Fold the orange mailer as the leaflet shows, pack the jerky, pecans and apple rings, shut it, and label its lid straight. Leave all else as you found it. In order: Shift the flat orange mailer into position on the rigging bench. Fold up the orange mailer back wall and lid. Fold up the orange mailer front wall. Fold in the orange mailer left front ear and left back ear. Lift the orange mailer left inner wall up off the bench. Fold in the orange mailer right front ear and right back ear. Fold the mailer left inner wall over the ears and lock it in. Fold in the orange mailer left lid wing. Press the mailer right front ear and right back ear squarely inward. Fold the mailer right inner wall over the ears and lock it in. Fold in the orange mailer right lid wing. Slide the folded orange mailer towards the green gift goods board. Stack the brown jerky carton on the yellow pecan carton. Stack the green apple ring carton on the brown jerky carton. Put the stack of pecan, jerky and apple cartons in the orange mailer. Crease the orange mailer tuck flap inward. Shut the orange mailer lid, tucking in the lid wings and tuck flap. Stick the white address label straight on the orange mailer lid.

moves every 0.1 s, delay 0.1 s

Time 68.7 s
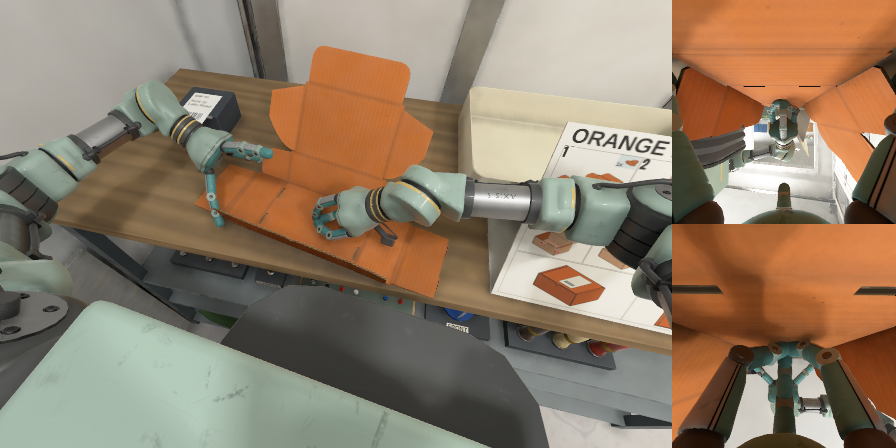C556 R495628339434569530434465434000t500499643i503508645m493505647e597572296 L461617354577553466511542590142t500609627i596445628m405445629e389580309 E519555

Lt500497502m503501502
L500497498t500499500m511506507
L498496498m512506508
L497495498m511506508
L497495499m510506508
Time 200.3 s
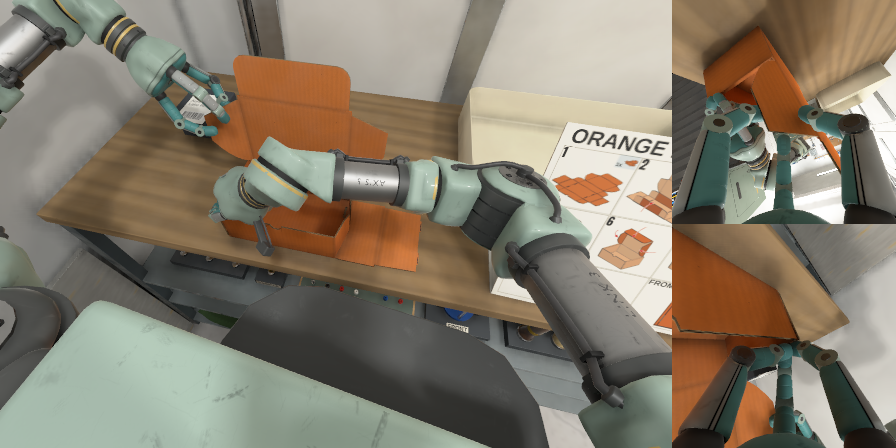C556 R451611334440572535421440488001t500503640i503511648m490507649e555574306 L449584364569571483527498596038t500527646i523486646m477486647e384558311 E519555

L486479491
L486477490
L486477490
L491483493
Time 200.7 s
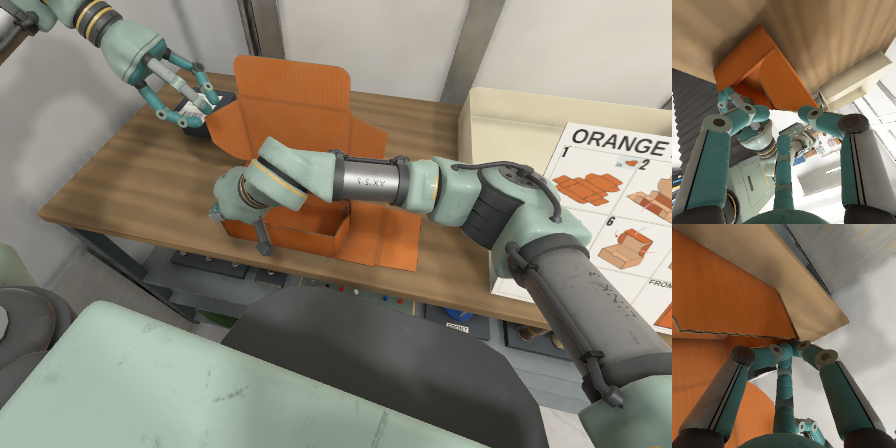C556 R451611334440572535421440488001t500503640i503511648m490507649e555574306 L444577362569571483530494595038t500527646i524486646m477486647e381555308 E519555

hold
hold
hold
L503504503506505503500t500497500i498502500m503502500
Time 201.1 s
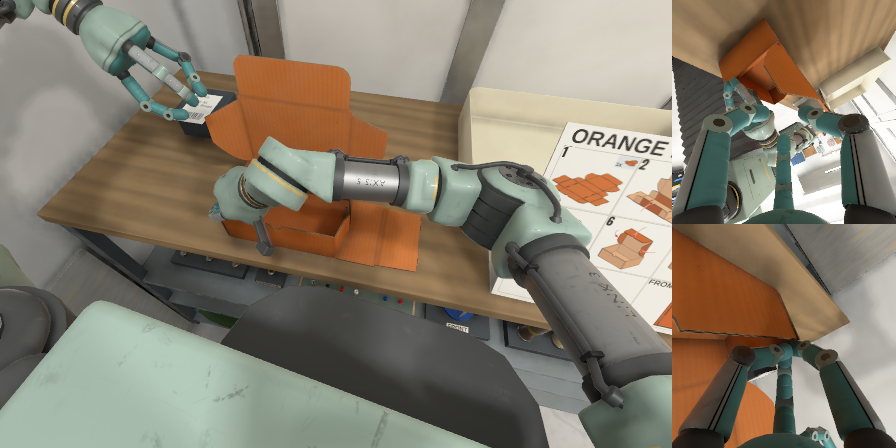C556 R451611335440572535421440488001t500503640i503511648m490507649e556574306 L442573360569571483530494595038t500527646i524486646m477486647e380554307 E519555

L505508506511509507500t500496500i496502500m504503500
L507511509514512509500t500496500i496502500m504503500
L507512509513511509500t500496500i496502500m503502500
L507513507509508507500t500493498i491505497m509505496
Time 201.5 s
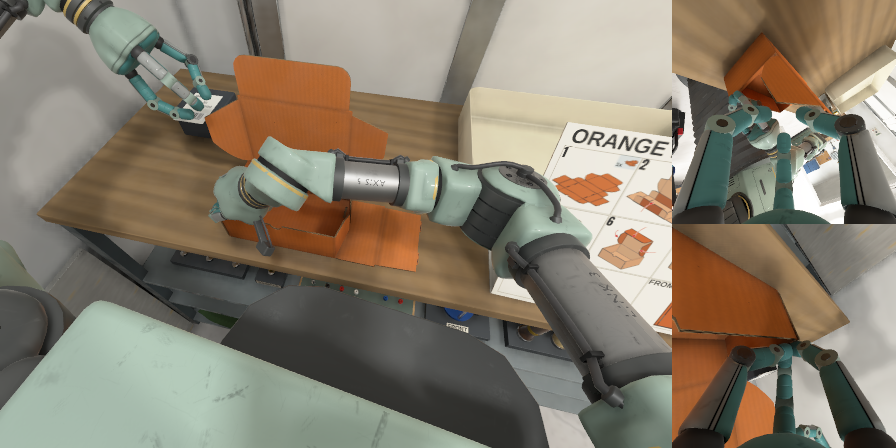C556 R451611335440572535421440488001t500503640i503511648m490507649e556574306 L443576363562577485539486591031t500524646i521488646m480488647e382553310 E519555

L508512504505504504500t500499500i499501500m501501500
L509512502t500493498i491506496m510506496
L509511501t500502502i503499502m497498502
L508508499497496501500t500502501
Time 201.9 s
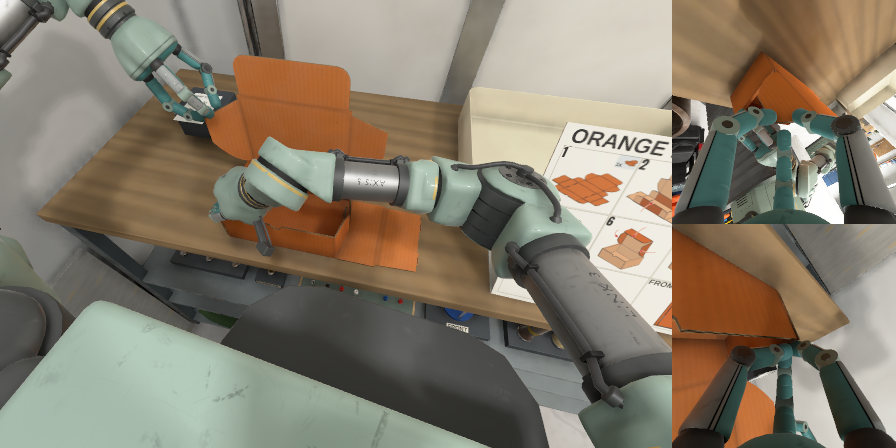C556 R451611334440572535421440488001t500503640i503511648m490507649e555574306 L446581365556582487547482586015t500517645i514492644m487493644e384555312 E519555

L507505496494491501500i505497502
L505502494491486502500
L505500492489484503500
L505499491488483503500
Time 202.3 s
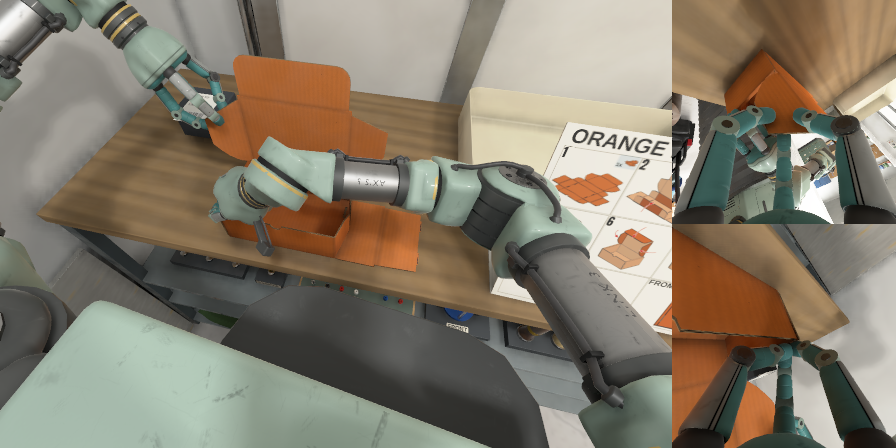C556 R451611334440572535421440488001t500503640i503511648m490507649e555574306 L448583364556582487539488591025t500521647i518490646m482490647e384556312 E519555

L506499491488483503500
L506499492489482503500
L507499493489482503500
L507499494488483502500i499499500
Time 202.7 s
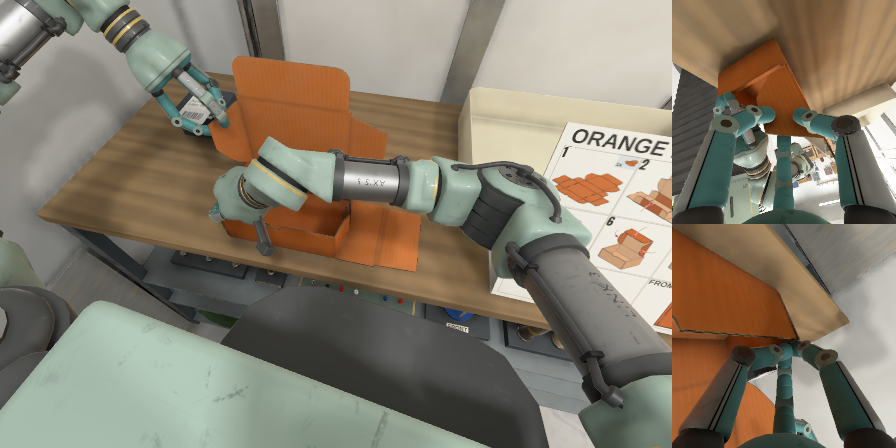C556 R451611334440572535421440488001t500503640i503511648m490507649e555574306 L450584361556582487517504598025t500521646i519490647m482490647e384556311 E519555

L507500495488483502500
L507500495488483503500
L508500495488483503500i499498500
L508500496488483503500i498498500
